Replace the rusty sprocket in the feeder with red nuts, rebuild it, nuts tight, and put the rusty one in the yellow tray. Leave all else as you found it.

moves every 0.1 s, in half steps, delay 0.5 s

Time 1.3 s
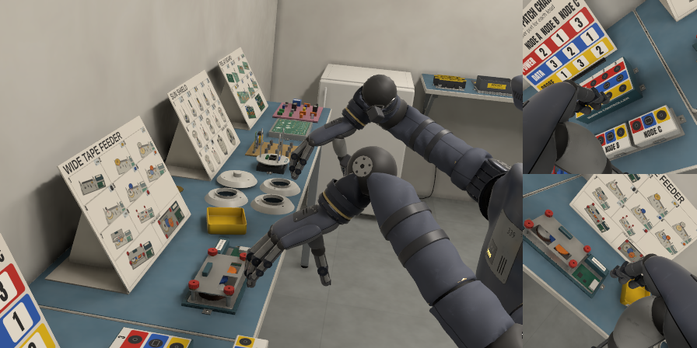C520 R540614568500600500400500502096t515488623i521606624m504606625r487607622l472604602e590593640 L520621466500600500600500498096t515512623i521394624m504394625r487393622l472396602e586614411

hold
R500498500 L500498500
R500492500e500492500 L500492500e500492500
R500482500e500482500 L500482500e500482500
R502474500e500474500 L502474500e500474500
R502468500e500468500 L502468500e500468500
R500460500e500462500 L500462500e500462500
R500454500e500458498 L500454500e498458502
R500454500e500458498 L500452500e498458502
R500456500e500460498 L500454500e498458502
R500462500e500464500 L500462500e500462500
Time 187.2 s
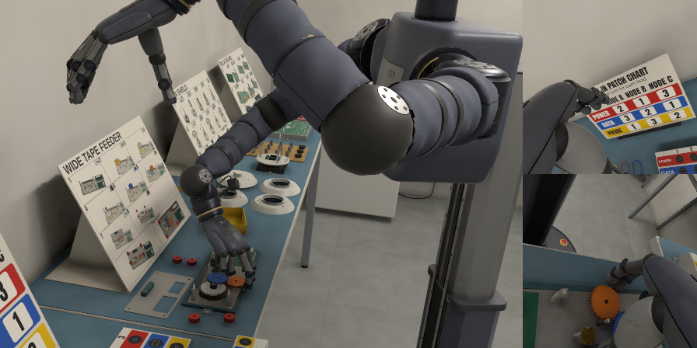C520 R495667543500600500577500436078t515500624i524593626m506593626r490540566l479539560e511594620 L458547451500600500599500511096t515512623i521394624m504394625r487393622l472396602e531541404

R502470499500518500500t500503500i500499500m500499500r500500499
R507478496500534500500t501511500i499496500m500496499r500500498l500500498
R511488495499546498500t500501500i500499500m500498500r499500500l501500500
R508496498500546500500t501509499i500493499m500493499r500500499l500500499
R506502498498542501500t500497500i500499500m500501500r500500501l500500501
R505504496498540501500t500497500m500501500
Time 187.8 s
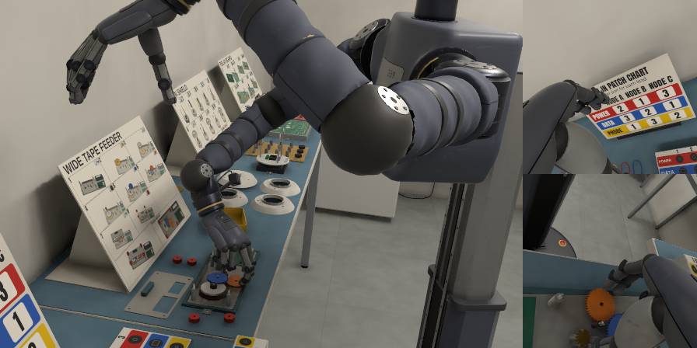C520 R495663543500600500574500432056t515511624i524582626m506582626r490540566l479539560e511592623 L457547450500600500599500511096t515512623i521394624m504394625r487393622l472396602e531541404

R503504497500538500500i500502500
R503504497500538500500
R504506499500536500500e518498518
R504504499500522500500
R502500499
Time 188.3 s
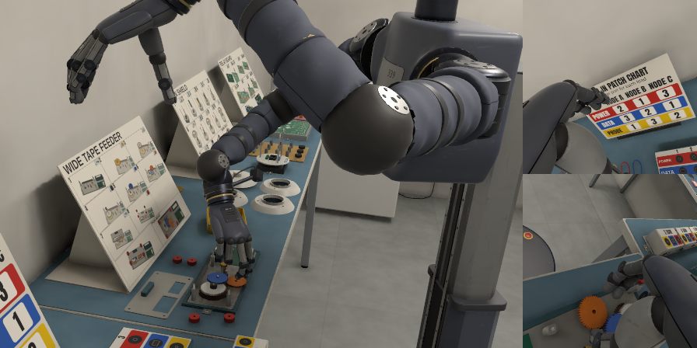C520 R497661542500600500542500409048t515516624i524579625m506579625r490540565l478539559e519593631 L458547451500600500599500511096t515512623i521394624m504394625r487393622l472396602e531541404

hold
hold
R498504501
R498508501
R500514500
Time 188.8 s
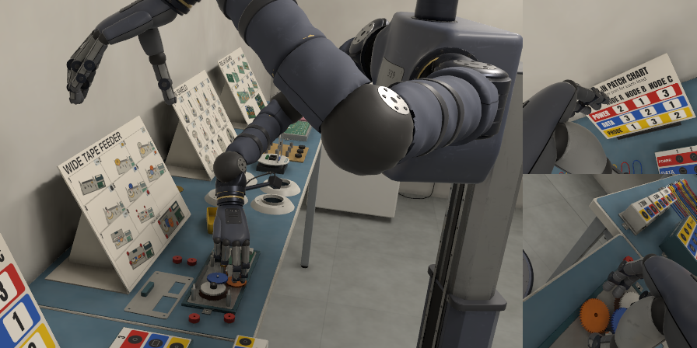C520 R498662542500600500515500401053t515513624i524581625m506580625r490540566l478539559e522593635 L458547451500600500599500511096t515512623i521394624m504394625r487393622l472396602e531541404

R502522499
R502526499
R500524500
R500514500
hold
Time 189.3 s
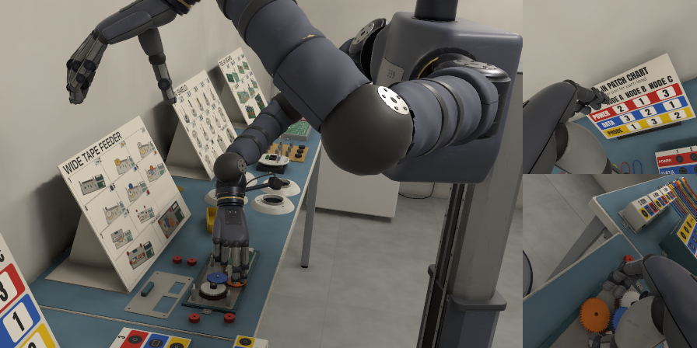C520 R497663542500600500515500401053t515513624i524581625m506580625r490540566l478539559e522593634 L458547451500600500599500511096t515512623i521394624m504394625r487393622l472396602e531541404

R501504502
Rm500501500
Rt500505500i500496500m500496500
R501504504496500499500t500506500i500495500
R501504504491500498500m500495500
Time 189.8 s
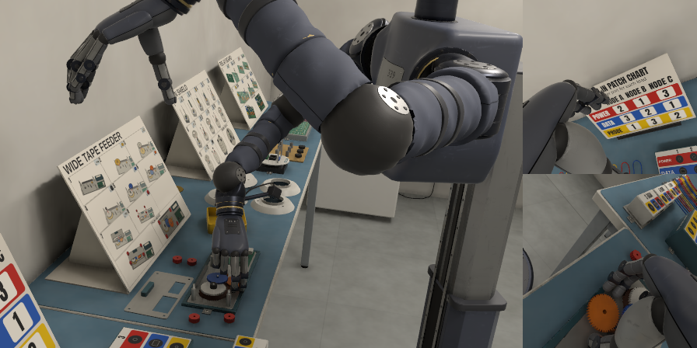C520 R497668542500600500515500401053t515512624i524581625m506580625r490540566l478539559e523595633 L458547451500600500599500511096t515512623i521394624m504394625r487393622l472396602e531541404

Ri500495500m500496500
R502506501496500501500i500495500m500496500
Rt501505500m500496500
Rt501504500i500499500m500499500
Rt501510499i500497499m500497499r500500498l501500499
Rt501516498i499495499m500495499r500500497l501500497
R502506499498500499500t502517498i499494499m500494499r500500497
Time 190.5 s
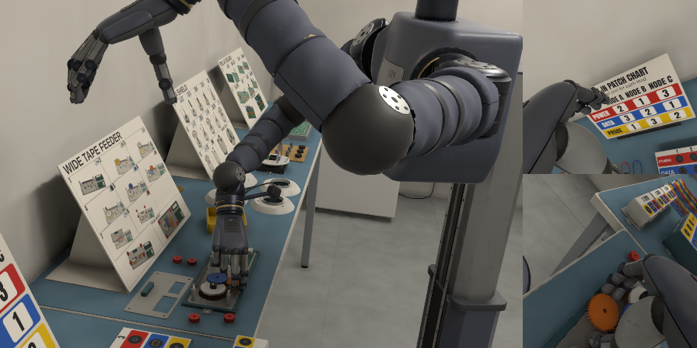C520 R497667542500600497515497401045t515514624i524574625m506574625r490540566l478539559e524595634 L458547451500600500599500511096t515512623i521394624m504394625r487393622l472396602e531541404

R501506498t501515498i499494499m500495499r500500497l501500497
Ri500493499m500494499r500500497l501500498
Rt501514498r500500497l501500498
Rt501511498i500495499m500496499
R500506500t500504500i499499500m500499500r500500501l500500501
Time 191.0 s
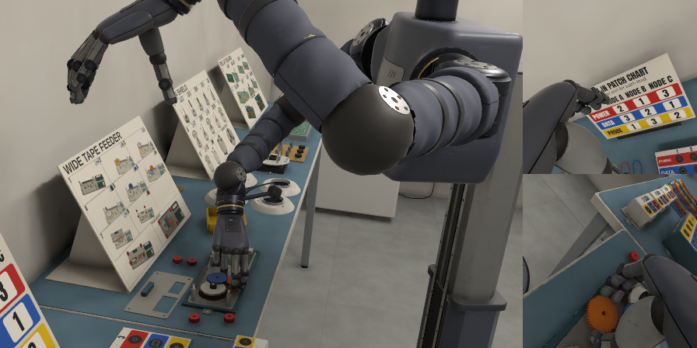C520 R497667542500600496515496401037t515518624i523570625m506570624r490540564l479539558e524595634 L458547451500600500599500511096t515512623i521394624m504394625r487393622l472396602e531541404

R500504500t500499500i499501500m500501500
R500502500t500498500i499503500m500503500
R501498502t500497500i500504500m500504500
R501492502t500495500i500504500m500505500
R500482500500500500500t500493500i500508500m500509500r500500502l500500502
R500472500504500501500t500495500i500507500m500508500
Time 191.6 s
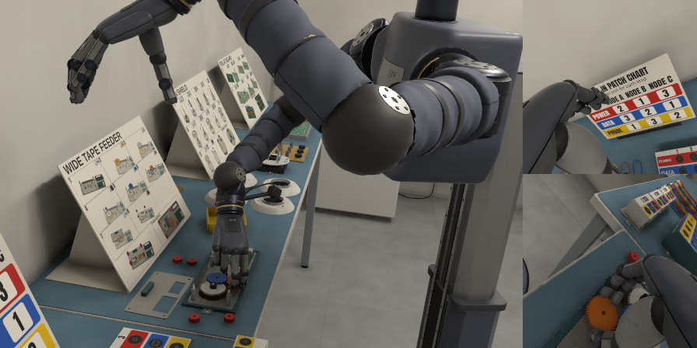C520 R497667542500600496515496401037t515519624i524570625m507570625r491540561l479539555e524595634 L458547451500600500599500511096t515512623i521394624m504394625r487393622l472396602e531541404

R500464500509502502500i500506500r500500503
R499462498506504500500l500500502
R500464500502506499500
R501472502500508500500r499501501
R501482504500508500500
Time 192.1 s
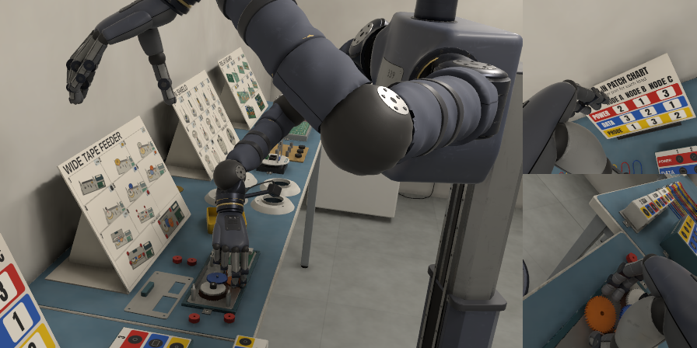C520 R497665542500600496515496401051t515513624i523578625m507578625r491540563l479539557e523593635 L458547451500600500599500511096t515512623i521394624m504394625r487393622l472396602e531541404

R501492502500506500500
hold
hold
hold
Rt500498501i499504501m499496499
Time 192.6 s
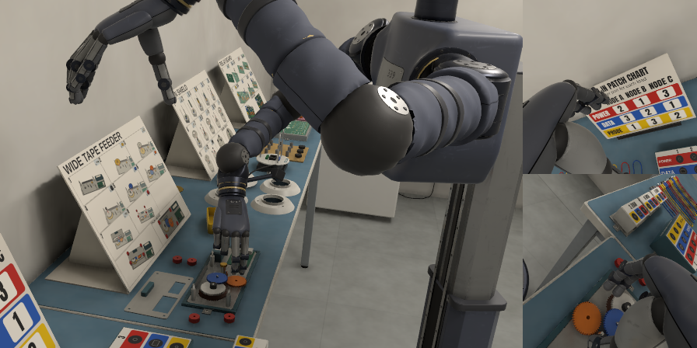C520 R497656542500600500509500400056t515511624i523582625m507582625r490540566l479539559e523590637 L458547450500600500599500511096t515512623i521394624m504394625r487393622l472396602e531541404

Rt500491501i497512501m498482489
Rt500483500i494519500m499468472
Rt501481498i494518498m500468460
Rt500486498i495511497m502481462
hold
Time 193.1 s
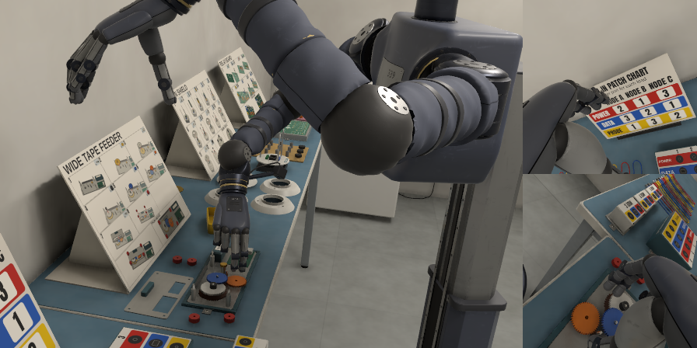C520 R497655542500600500508500400056t515511624i523582625m507582625r490540566l479539559e523590637 L457547450500600500599500511096t515512623i521394624m504394625r487393622l472396602e531541404

Rt500497499i499502499m500499491
Rm500499497
hold
hold
hold
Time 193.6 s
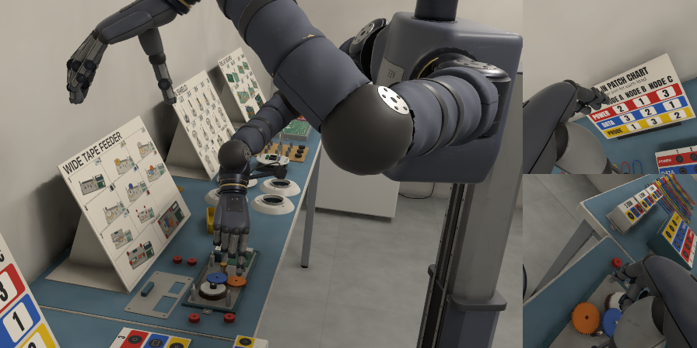C520 R497655542500600500508500400069t515489623i516603625m506544580r490540566l479539559e523590637 L458547450500600500599500511096t515512623i521394624m504394625r487393622l472396602e531541404

hold
R502514499501500510500t500513502i500493501
R504528499499500517500t500516500i499488501
R504520499499500513500t500516496
Rt500512490
R500502500t500511485i500494491
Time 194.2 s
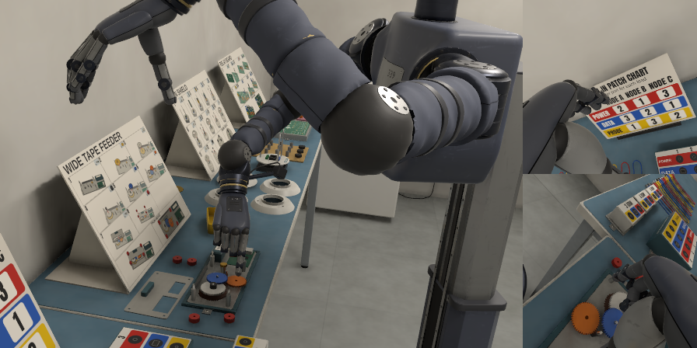C520 R497655542500600500508500400070t515488623i515603625m506543575r490540566l479539559e523590637 L458547450500600500599500511096t515512623i521394624m504394625r487393622l472396602e531541404

Rt500506491i501491486
R500500500t500504495i501491487
Rt500505498i500497501m500500499r500500499
R500502500t500501497i500500497r501500500
R500512500t500502499i500497498
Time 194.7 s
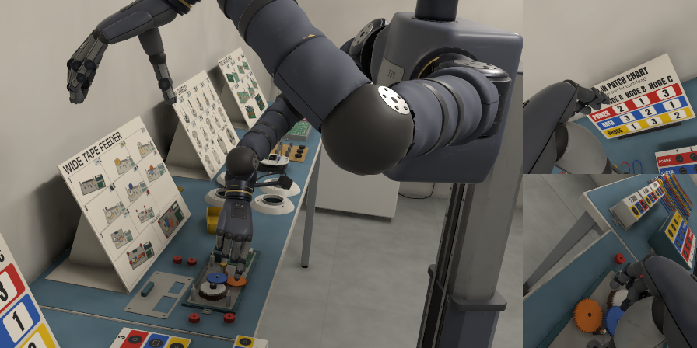C520 R497659542491600500508500400043t515508618i515590626m506543575r490540566l479539559e525592638 L458547451500600500599500511096t515512623i521394624m504394625r487393622l472396602e531541404

R500522500t500506499i501491494m500500497r500500498l500500498
R500528500t500499500i500500496m500500501r500500501l500500501
R498528501t500502499i500499500m500501500r499500500l501500500
R498528501t500496500i500504498m500500502r500500501l500500501
R500526500
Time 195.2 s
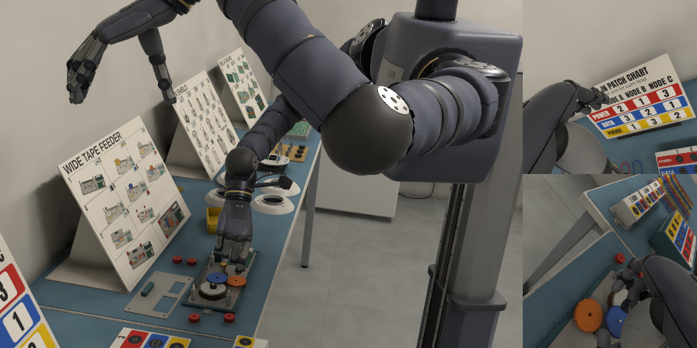C520 R497660542491600500508500400031t515516608i515580614m506543574r490540565l479539559e525593637 L458547451500600500599500511096t515512623i521394624m504394625r487393622l472396602e531541404

R499522498i500502498
R500516500
R500512500
R500512500
R500508500
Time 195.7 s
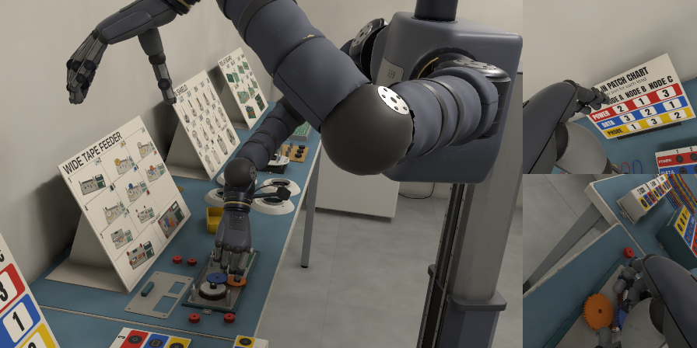C520 R497667542491600500508501400029t515517608i516577610m506543574r490540566l479539559e526595635 L458547451500600500599500511096t515512623i521394624m504394625r487393622l472396602e531541404

hold
hold
Rt501503498i501496499
R500500500t502509498i501495499
Rt501506498
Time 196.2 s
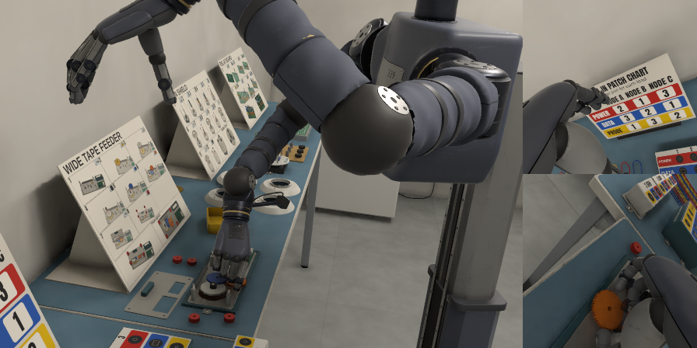C520 R497671542491600500508501400031t516515608i516579609m506543574r490540566l478539559e526597634 L458547450500600500599500511096t515512623i521394624m504394625r487393622l472396602e531541404

Rt500505500i500495500
Rt499498500i500498500
Rt499501500i500496499m500500498r500500499l501500499
Rt500503499i501496498m500500497r500500497l501500497
hold
Rt501505499i501496499m501500497r500500497
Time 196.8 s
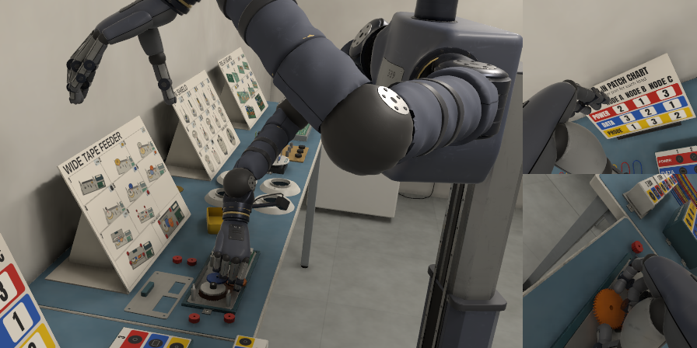C520 R497672542491600500508500400023t517521606i516575608m506543574r490540566l478539559e526597634 L458547451500600500599500511096t515512623i521394624m504394625r487393622l472396602e531541404

Rm501500497r500500497l501500498
Rt501505499i500495500m500500497l501501498
Ri500495499m500500497r500500497l500501498
Rm500500497r500500497l500500498
hold
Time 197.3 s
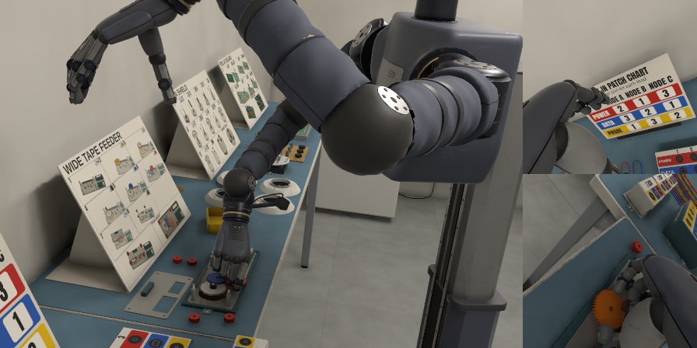C520 R497672542491600500508500400023t516520607i517573607m506543572r490540563l479539557e526597634 L458547451500600500599500511096t515512623i521394624m504394625r487393622l472396602e531541404

Rm500500497r500501498l500501498
hold
R500498500
R502496501m500501498r499501499l500501499
R504496501500496500500
